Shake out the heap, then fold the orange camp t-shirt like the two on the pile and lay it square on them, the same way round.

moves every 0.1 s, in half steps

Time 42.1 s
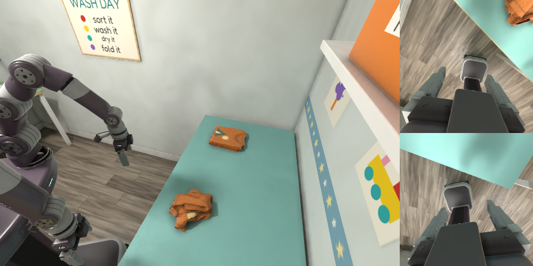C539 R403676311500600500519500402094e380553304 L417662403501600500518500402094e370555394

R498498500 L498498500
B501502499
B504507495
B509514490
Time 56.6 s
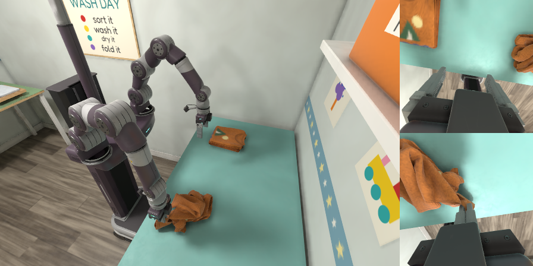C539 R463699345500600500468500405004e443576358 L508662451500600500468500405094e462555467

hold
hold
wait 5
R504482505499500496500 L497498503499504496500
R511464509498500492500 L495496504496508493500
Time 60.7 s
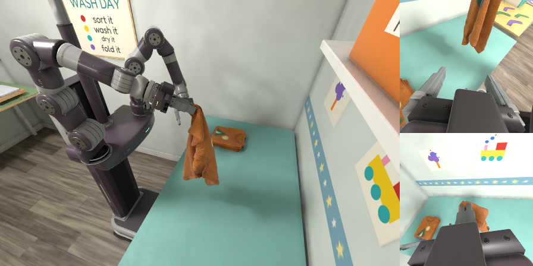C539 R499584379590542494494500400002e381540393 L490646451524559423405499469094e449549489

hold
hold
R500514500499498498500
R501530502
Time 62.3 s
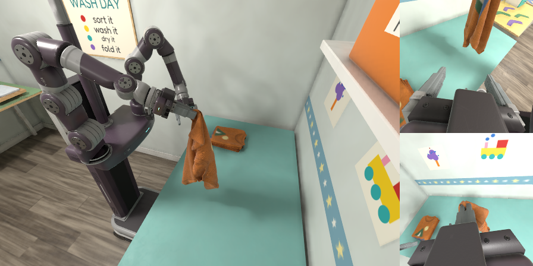C539 R499588379590542494494499400002e383539393 L490646451524559423405499469094e449549489

R496466501
R496464499501500502500
R495470497e492500502 Le500500500
R499492498e496510501
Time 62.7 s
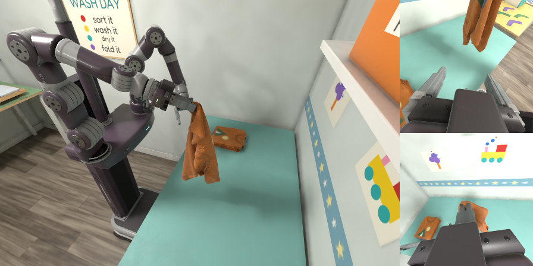C539 R499582379591542494494499400002e381537393 L490646451524559423405499470094e450548490

R499520498
R499526498501500497500
R499534498
R499538498499500496500
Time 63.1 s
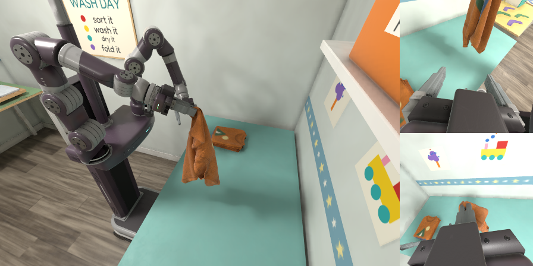C539 R499586379590543495494500400002e383539393 L490646451524559423405499469094e449549489

R498540501
R497538499
R499538498
R499534498
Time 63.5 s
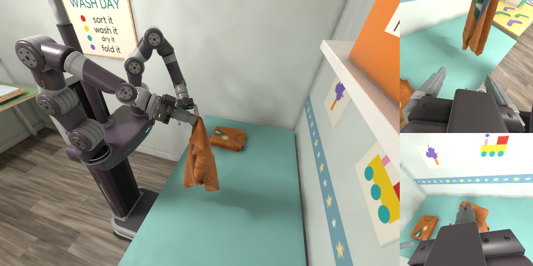C539 R499596379591542495494500400002e385541393 L490646451524559423405499469094e449549489

R500508500
R498480501
R496464501
R496462501
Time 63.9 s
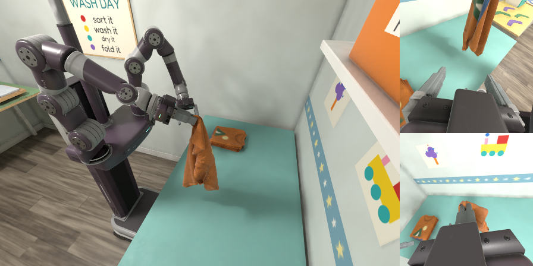C539 R499594379590542495494500400002e385540393 L490647451524559423405499469094e449549489

R498462501
R498464501
R498464501
R496464501501498502500
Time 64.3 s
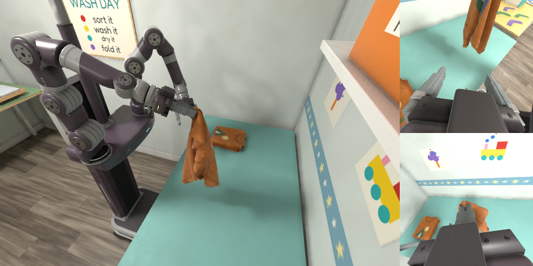C539 R499587379591542494494499400002e382539393 L490647451524559423405499469094e449549489

R496464501
R497470497501500502500
R497492499
R500514500
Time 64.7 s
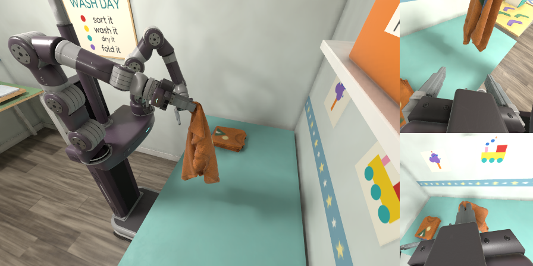C539 R499581379591542495494500400002e381539394 L490646451524559423405499469094e449549489

R500514500
hold
hold
hold
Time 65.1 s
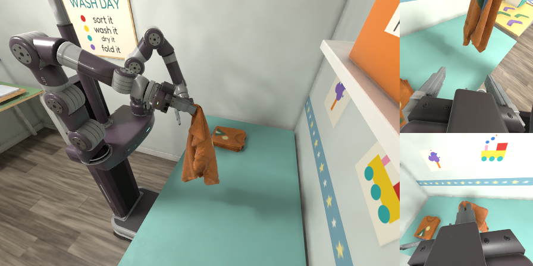C539 R500584379590542495494500400002e382539393 L490647451524559423405499469094e449549489

hold
hold
hold
hold
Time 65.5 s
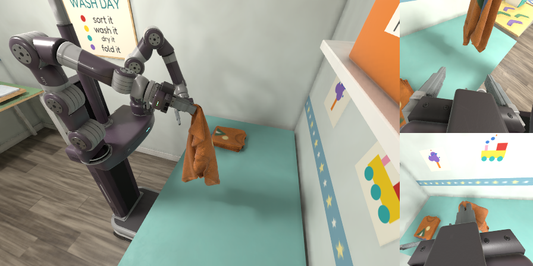C539 R499584379590542495494500400002e381539393 L490647451524559423405499469094e449549489

hold
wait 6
R496496501499496498500 L503502495
R495494504499492498500 L508508487
R492490507500488500500 L513512481
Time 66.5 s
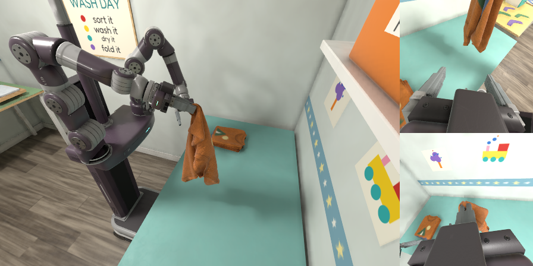C539 R499583379591542496496499400002e381539394 L490647451524559423405499470094e450550489

R490488509500484500500 L518514476499502498500
R490486509500480500500 L519518473
R490486509500478500500 L520520471
R488484510500478500500 L521520468
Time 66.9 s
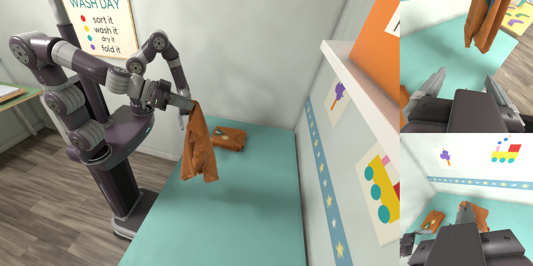C539 R498581381591542507508499400002e380539395 L494651446524559423404500471094e456553486

R488484510500478500500 L521518468
R487484511500476500500 L520520469
R487484511500476500500 L522518470497500499500
R489484512500478500500 L522518470
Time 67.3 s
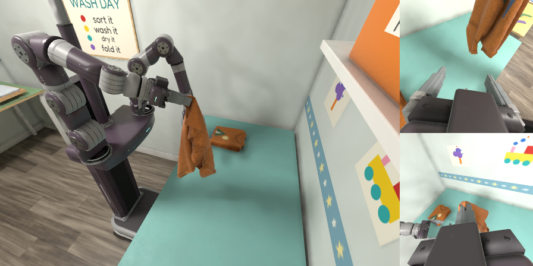C539 R495578383588542522524500403002e381539396 L499655439524559422404500471094e462557483

R489486512500478500500 L522518470
R488486510500480500500 L521518473499500498500
R488486510500482500500 L517516474
R490488507500484500500 L514512479
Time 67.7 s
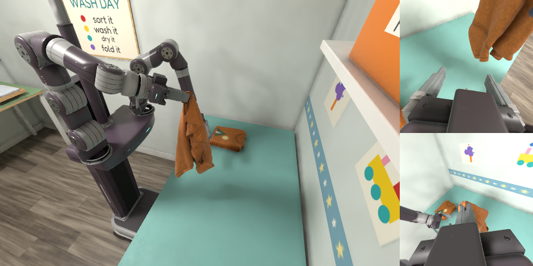C539 R493575386583542536539500408002e384538395 L504660432523558422404500471094e467562479

R491492505500488500500 L510508484
R494494502 L504504492500500500500
R497496503
hold
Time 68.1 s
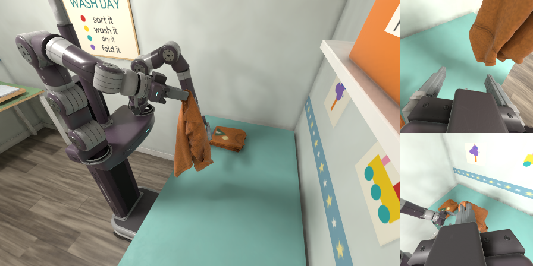C539 R493574386581542540544500410002e385538395 L506661430523558422404500472094e468563477

hold
hold
hold
L498498501
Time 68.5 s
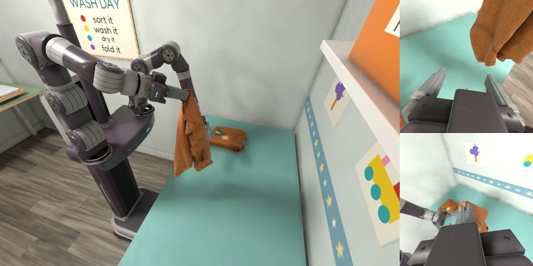C539 R493574387581542540544500410002e385538395 L506661430523557422404500471094e468563478

hold
hold
L496498501
hold
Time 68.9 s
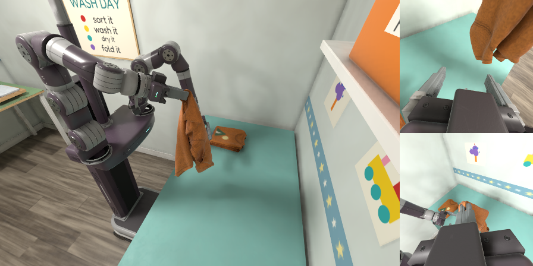C539 R493574387581542540544500410002e385538395 L506661430523558422404500471094e468563478

L498498501
hold
hold
L498498501
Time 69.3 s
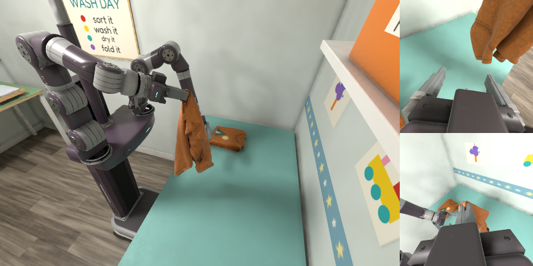C539 R493574387581542540544500410002e385538395 L506661430523558422404500471094e468563478

hold
hold
hold
hold
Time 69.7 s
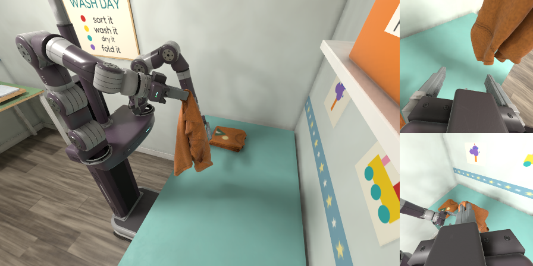C539 R493574387581542540544500410002e385538395 L506661430523558422404500471094e468563478

hold
hold
hold
hold
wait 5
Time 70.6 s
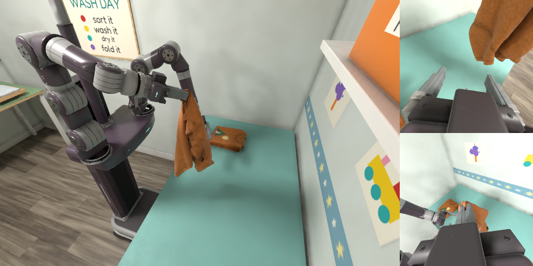C539 R493574387581542540544500410002e385538395 L506661430523558422404500471094e468563478

hold
hold
hold
hold
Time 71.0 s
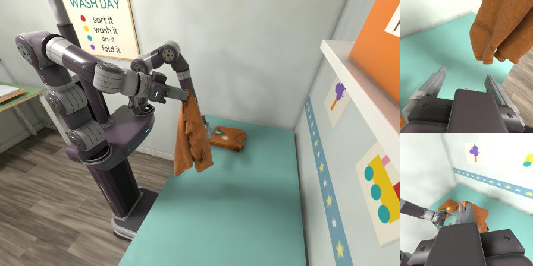C539 R493574387581542540544500410002e385538395 L506661430523558422404500471094e468563478

hold
hold
hold
L490498488500500500496
L480500475500500500490
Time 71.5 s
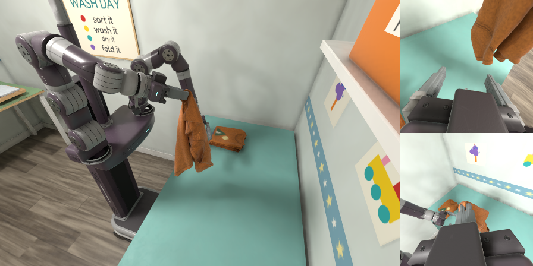C539 R493574387581542540544500410002e385538395 L505661429523557422404500471094e468563477

L473500460
Re498500501 L470502451500500500492e472506471
Re498500501 L470504444e465512469
R496498499501498497500e498500501 L472506444499502498494e465514469
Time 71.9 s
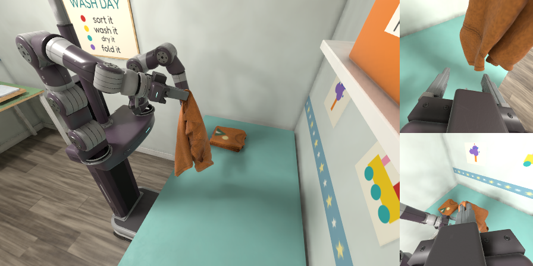C539 R493574386581543540544500410002e385538395 L500662419523558422404500471076e463564471

L475508447e474514470
Re500504500 L482512449500500500500e479520473
Re500500500 L496520453e490528474
Re500494500 L507526456e500534475
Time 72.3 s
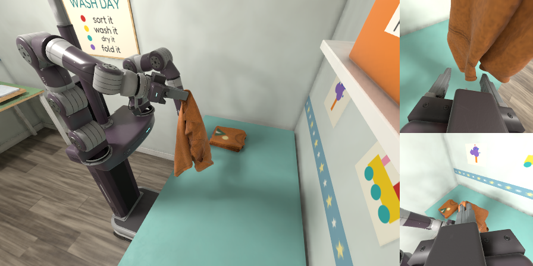C539 R492574386581542541545500411002e385539395 L496664409523558422404500472070e459568465

Re498496501 L512528465e504536480
L513522475e505528488
R499498503 L507510489e505516494
L501502497e502504499
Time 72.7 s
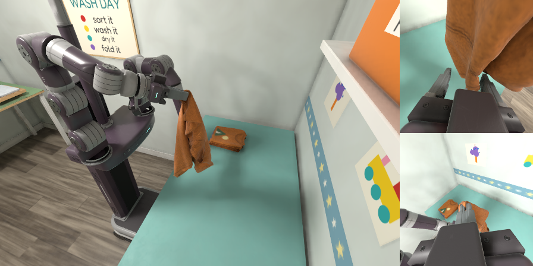C539 R493574386581542541545500411002e385539395 L499670402523558422404500472070e460574461

Le500500500
hold
hold
hold
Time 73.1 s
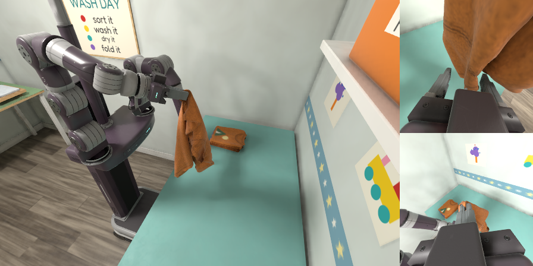C539 R493574386581542541545500411002e385539395 L499670402523558422404500472070e460574461

hold
hold
hold
hold
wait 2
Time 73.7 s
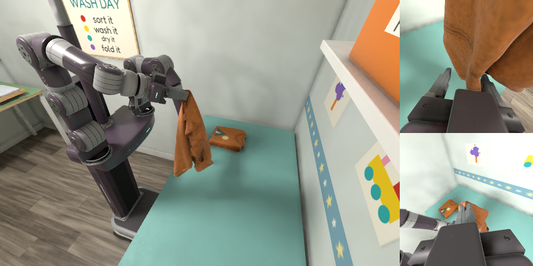C539 R493574386581542541545500411002e385539395 L499670402523558422404500472070e460574461

hold
hold
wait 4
L500500500500500500487
Re500498500 L501502497500500500475e494510502
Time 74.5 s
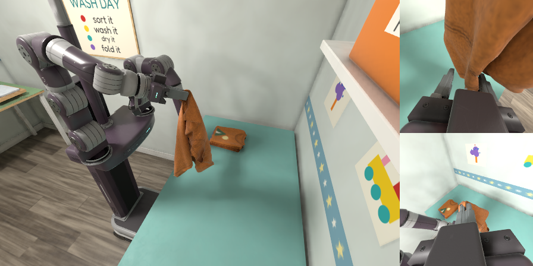C539 R493574386581542541545500411002e385539395 L499670402523558422404500472045e460574461

L501502496e494510502
Re500498500 L501502496e496510499
hold
hold
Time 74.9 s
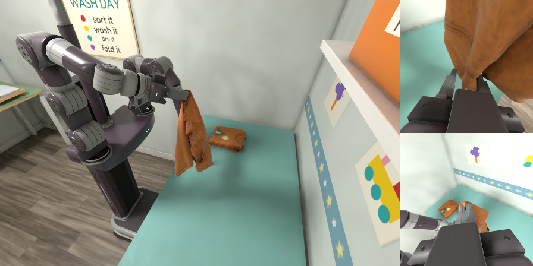C539 R493574386581542541545500411002e385539395 L500671401523558422404500472045e459576461

L498500501
hold
L498498501
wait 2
L498498501498500501460
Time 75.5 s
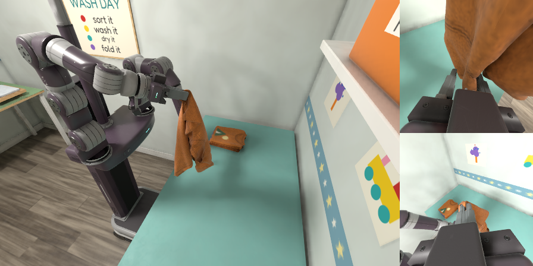C539 R493574386581542541545500411002e385539395 L500671401523558422404500472045e459576461

L498498501498500501460
L498498501500500500460
hold
hold
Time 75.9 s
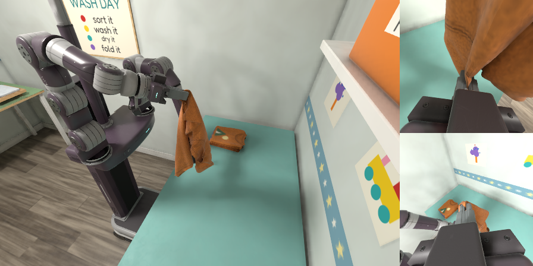C539 R493574386581542541545500411002e385539395 L500671401523557421404500472006e459576461

hold
hold
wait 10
R497504490494500502500 L504496513503500497500
R497510478487498504500 L508492525508502493500
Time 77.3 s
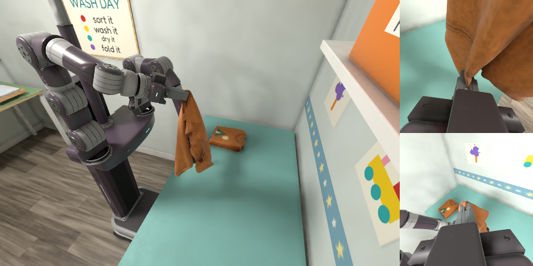C539 R493574386581542541545500411002e385539395 L500671401523557421404500472006e459576462

R498518467480496504500 L512486538515504489500
R498522459476494503500 L516482545519504486500
R496528453470494505500 L520476550521504485500
R497532451468494506500 L523472554524506484500
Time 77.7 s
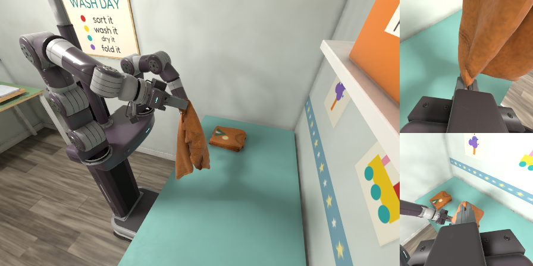C539 R492579377578551536549486414002e389539393 L503667411527564428404513475006e456570466

R495534451468494506500 L523470554524506482500
R496536453468494506500 L524470551524506482500
R494538456467494508500 L524468549524504482500
R493540458467494508500 L525466547526504483500
